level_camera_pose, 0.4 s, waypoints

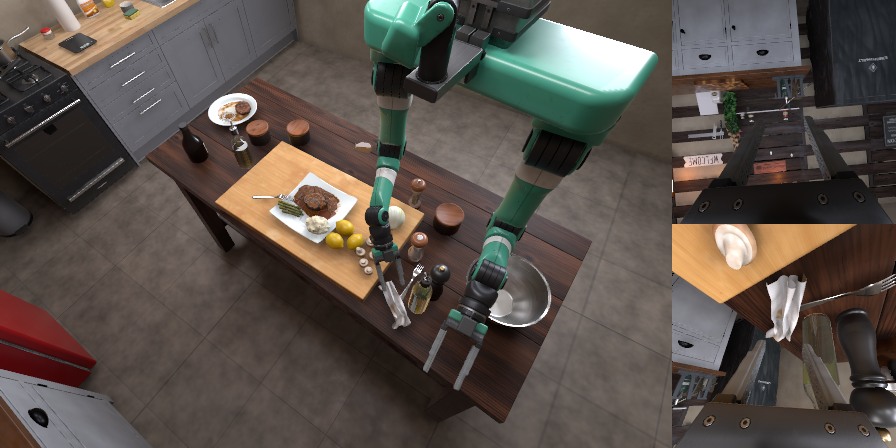R 126 1114 489, 21 74 -64, 95 0 31, 54. L 183 835 151, -50 34 -80, 85 0 -53, 58. Base. Camera 2119, -5 83 55, 100 6 0
R532779372521574436595500531054 L546709288450534420585500447058 B500500500

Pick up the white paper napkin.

R534797364518581445595500531054
